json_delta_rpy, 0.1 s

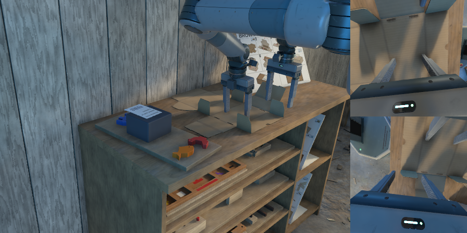R 525 -152 66, 0 1 -100, 99 13 0, 93. L 604 1 16, 2 -13 -99, -99 -16 0, 91. Base. Camera -346 960 583, 75 -52 -41, -56 -83 3

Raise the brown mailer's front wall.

{"right": {"position": {"x": 4.7, "y": 0.4, "z": -4.2}, "rotation": {"roll": 0.1, "pitch": -0.1, "yaw": 0.2}, "grip": 0.75}, "left": {"grip": 0.72}}
